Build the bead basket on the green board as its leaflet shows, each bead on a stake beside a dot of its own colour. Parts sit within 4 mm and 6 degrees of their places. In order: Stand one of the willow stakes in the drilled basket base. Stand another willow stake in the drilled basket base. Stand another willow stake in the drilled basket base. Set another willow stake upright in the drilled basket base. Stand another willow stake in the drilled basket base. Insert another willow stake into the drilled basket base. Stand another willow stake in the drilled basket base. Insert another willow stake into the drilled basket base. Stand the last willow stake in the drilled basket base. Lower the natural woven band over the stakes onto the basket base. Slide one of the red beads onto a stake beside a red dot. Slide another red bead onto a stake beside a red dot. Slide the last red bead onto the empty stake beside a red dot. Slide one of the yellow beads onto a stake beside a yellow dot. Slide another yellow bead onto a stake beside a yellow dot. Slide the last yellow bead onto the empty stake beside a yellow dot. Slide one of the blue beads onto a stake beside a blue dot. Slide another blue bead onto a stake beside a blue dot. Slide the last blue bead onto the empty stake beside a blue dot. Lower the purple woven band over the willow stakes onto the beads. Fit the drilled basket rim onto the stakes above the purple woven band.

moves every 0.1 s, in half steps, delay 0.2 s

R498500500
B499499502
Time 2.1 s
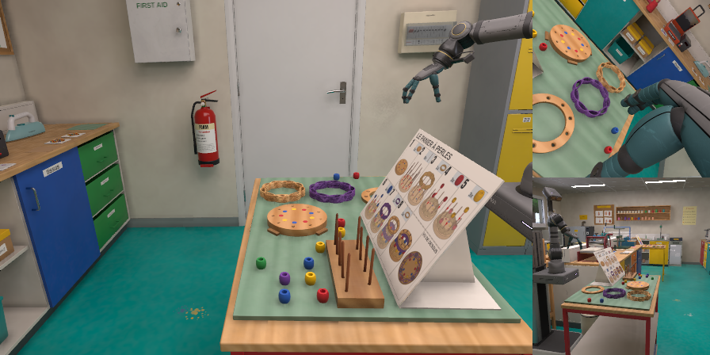C519 R622541540500600500400500504081t513490603i518589604m503590605e694495479

B496495506
R500500502 B492489511
B488483517
B484477524
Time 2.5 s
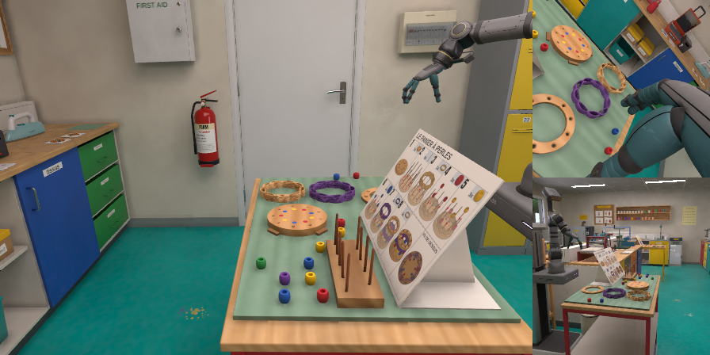C519 R622541540500600500400500503081t513490603i518589604m503590605e694495479

B480471530
B477466536
B474461541
B471456546
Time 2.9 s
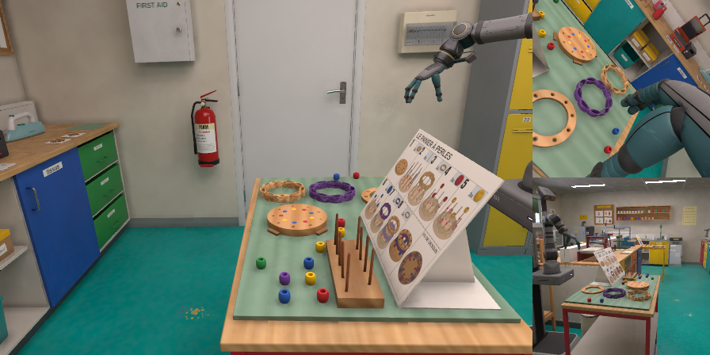C519 R625541543500600500400500496081t513490603i518589604m503590605e701495487

B467451550
B465447554
B463444558
B462441562
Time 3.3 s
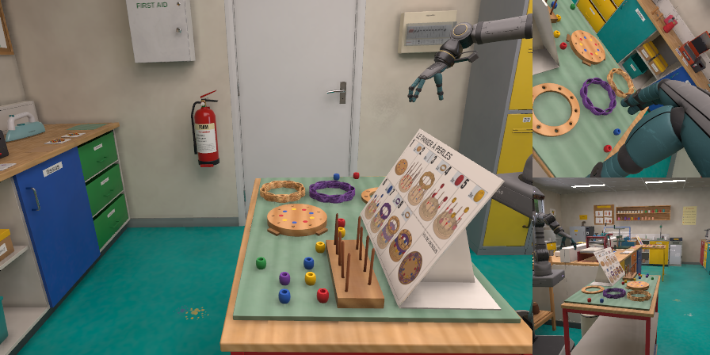C519 R630541550500600500401500483081t513490603i518589604m503590605e712495503

B460438564
B458435566
B457434568
B457433569
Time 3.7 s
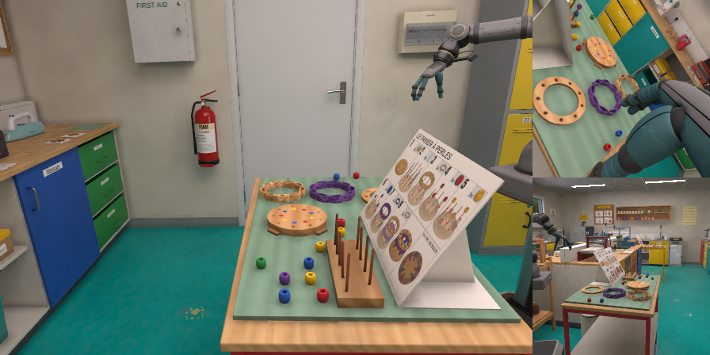C519 R635541560500600500406500467081t513490603i518589604m503590605e724495526

B457433569
B457433569
B458434568
B459435567
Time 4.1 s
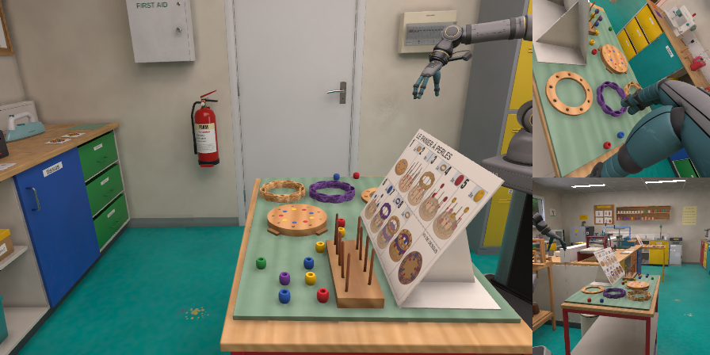C519 R639541571500600500414500449081t513490603i518589604m503590605e732495555

B459436565
B460439563
B462442560
B465446556
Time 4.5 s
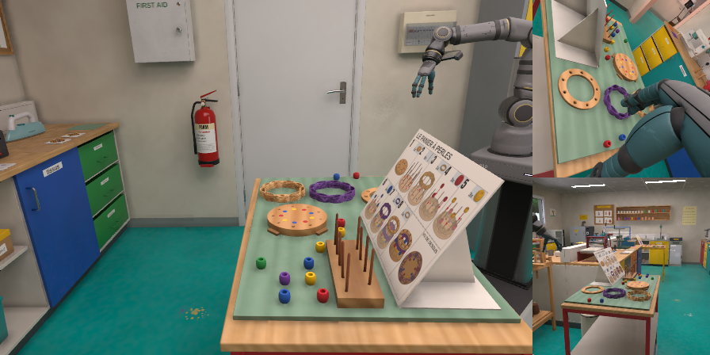C519 R640541583500600500425500434081t513490603i518589604m503590605e735495584

B467450552
B469454548
B472458543
B475463538
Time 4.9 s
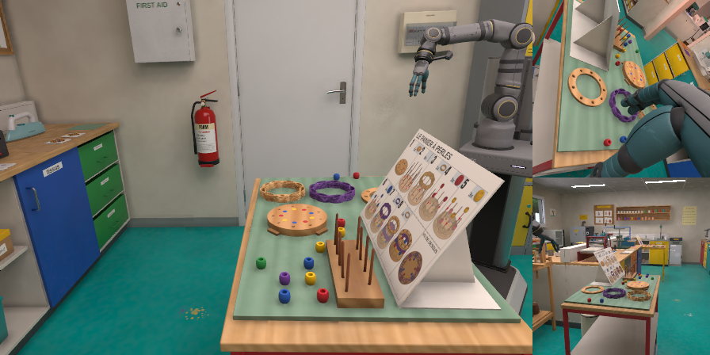C519 R640541593500600500436500424081t513490603i518589604m503590605e733495609

B479469532
B483475527
B487481521
B490486515
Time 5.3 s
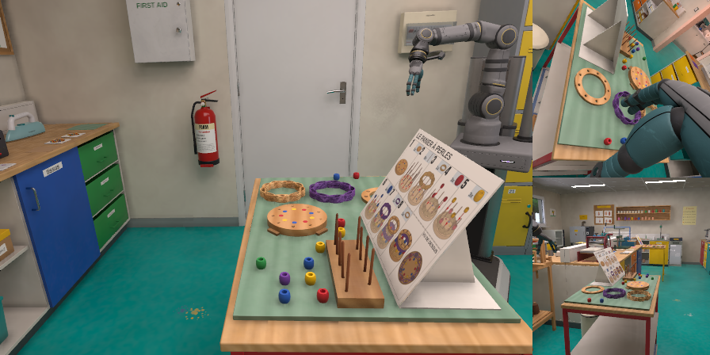C519 R638541600500600500444500417081t513490603i518589604m503590605e729495626

B494492508
hold
B500497501
B500494503
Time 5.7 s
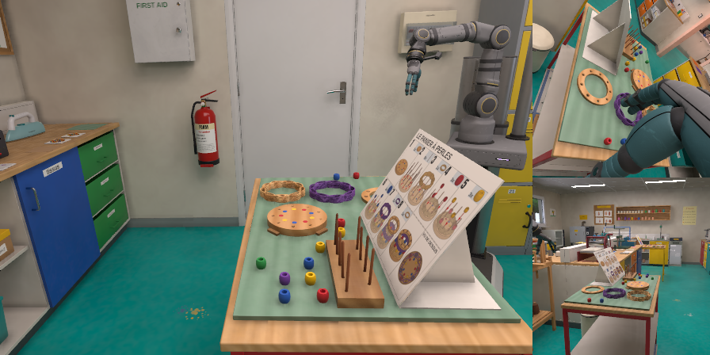C519 R638541602500600500447500415081t513490603i518589604m503590605e727495633

B499490505
B499486506
B498482507
B498478509
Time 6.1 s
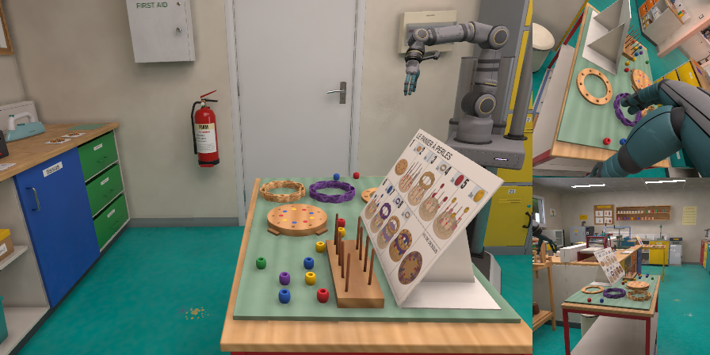C519 R636541602500600500448500415081t513490603i518589604m503590605e725495634

B498474512
B498470513
B498466515
B497463516
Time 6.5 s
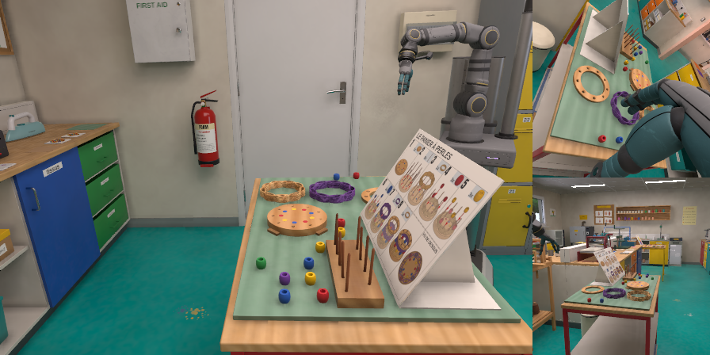C519 R630541605500600500450500413081t513490603i518589604m503590605e719495639

B497460518
B497456519
B497453520
B497449522
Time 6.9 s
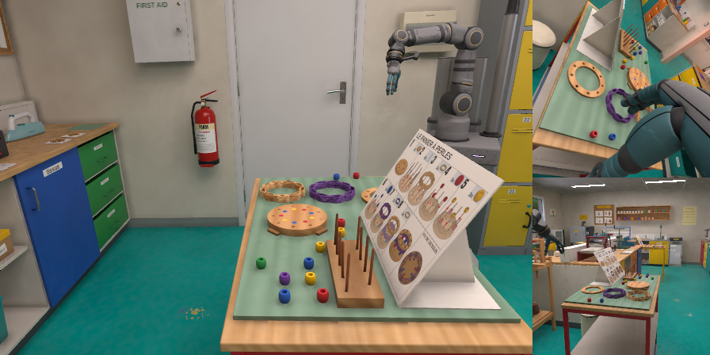C519 R620541609500600500454500411081t513490603i518589604m503590605e708495647

B497446523
B496443525
B496441526
B496438527
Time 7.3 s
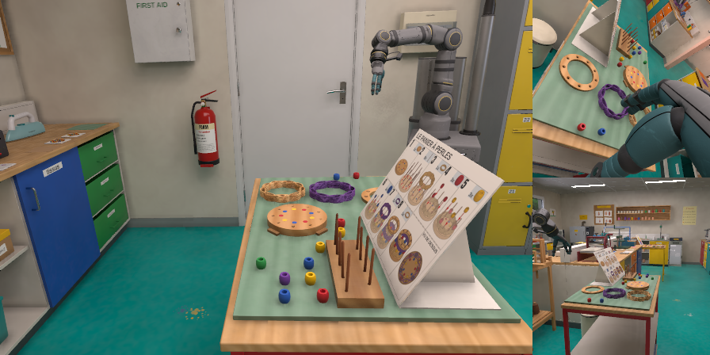C519 R605541614500600500459500409081t513490603i518589604m503590605e691495657

B496436528
B496433529
B496431530
B496428531
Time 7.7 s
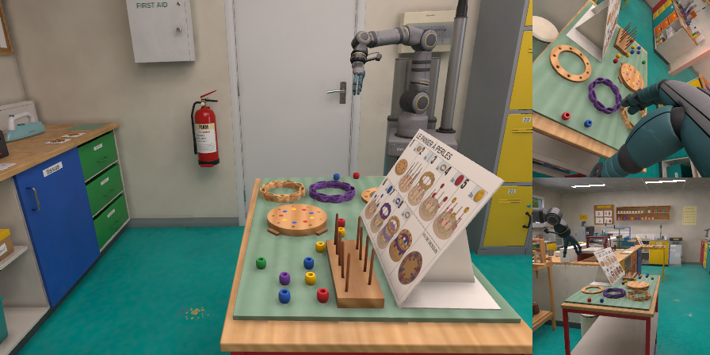C519 R588541619500600500466500406081t513490603i518589604m503590605e671495668

B496426532
B496424533
B496423534
B496422534
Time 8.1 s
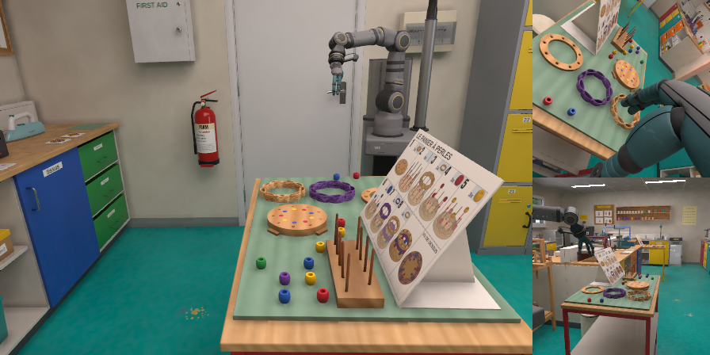C519 R567541623500600500475500403081t513490603i518589604m503590605e646495679

B495421535
B495419535
B495418536
B496417536
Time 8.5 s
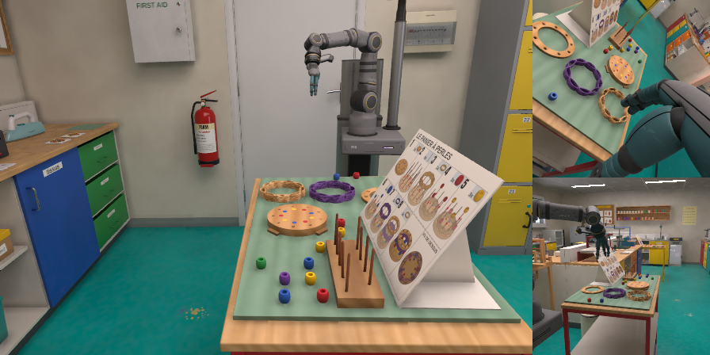C519 R544541625500600500484500401081t513490603i518589604m503590605e617495688

B496417536
B496416536
B495416536
B495416537
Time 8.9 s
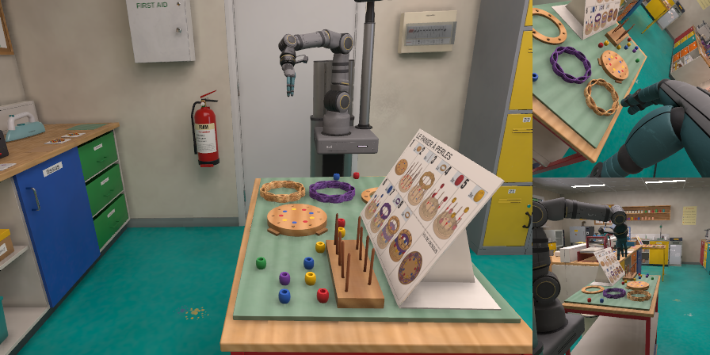C519 R520541626500600500494500400081t513490603i518589604m503590605e586495696

B496417537
B496417536
B496417536
B495418536
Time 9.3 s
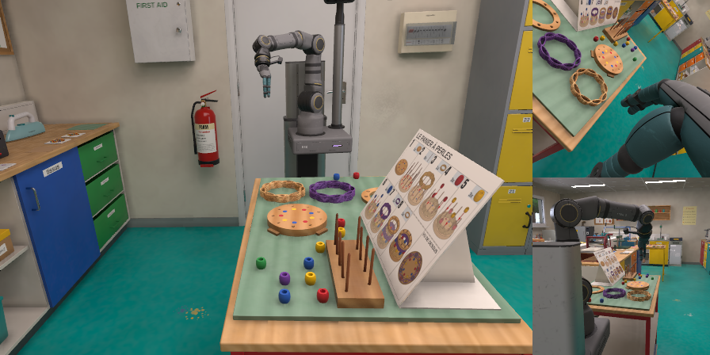C519 R495541623500600500504500400081t513490603i518589604m503590605e554495699

B496419535
B496420534
B496421534
B495423534
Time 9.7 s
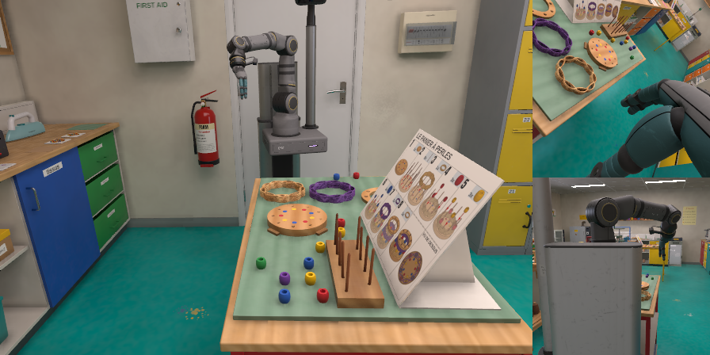C519 R472541618500600500514500401081t513490603i518589604m503590605e523495700

B495424533
B496426532
B496428532
B496430531
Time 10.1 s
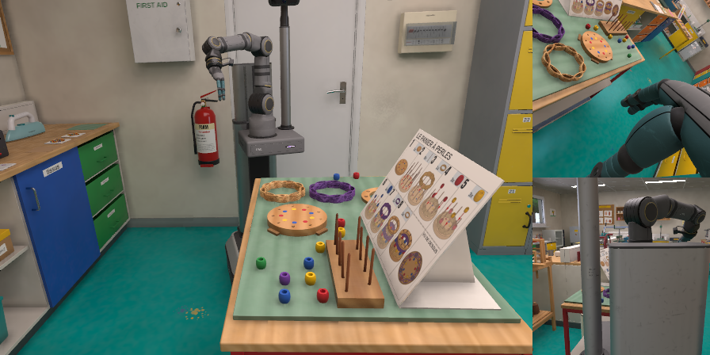C519 R450541612500600500523500403081t513490603i518589604m503590605e493495698

B496432530
B496435528
B496438527
B496440526
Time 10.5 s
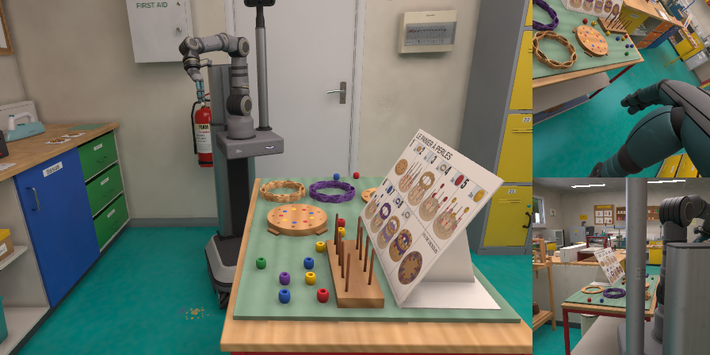C519 R431541604500600500531500405081t513490603i518589604m503590605e466495693

B497442525
B497445524
B497449522
B496453521
